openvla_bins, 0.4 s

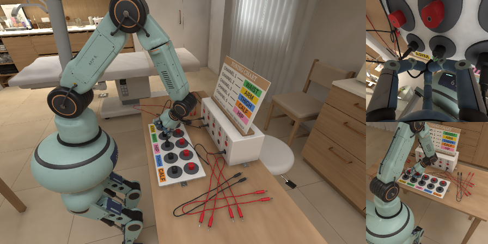R -103 24 929, -44 37 82, -48 67 -56, 8, tips 0 -12 133, 10 5 129, -10 8 133. Base. Camera 612, -2 -82 -57

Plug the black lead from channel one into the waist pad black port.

127 132 130 127 128 122 0 128 128 128 128 128 128 128 128 128 128 128 128
